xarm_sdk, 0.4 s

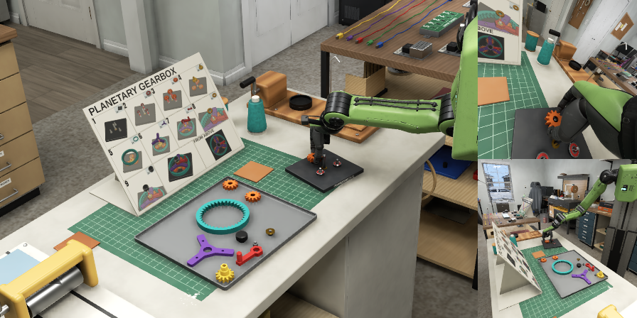R 473 -460 39, 13 5 -99, 35 -94 0, 18, tips 16 23 124, 16 68 125, 6 45 63, -10 43 56. Base. Camera 149 1209 1060, 26 -81 -52, -96 -27 -6
arm.set_servo_cartesian([473.2, -459.5, 38.9, 179.9, -7.9, 20.7])
arm.set_gripper_position(161)
arm.move_thumb(16.0, 23.4, 124.2)
arm.move_index(15.6, 68.2, 125.0)
arm.move_middle(6.4, 45.2, 62.5)
arm.move_ring(-9.9, 42.9, 55.7)
base.move(0.0, 0.0, 0.0)

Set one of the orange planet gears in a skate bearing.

arm.set_servo_cartesian([473.3, -459.6, 29.3, 180.0, -7.9, 22.4])
arm.set_gripper_position(24)
arm.move_thumb(17.8, 41.5, 119.9)
arm.move_index(17.0, 50.4, 120.0)
arm.move_middle(6.4, 44.4, 63.1)
arm.move_ring(-9.9, 43.0, 55.6)
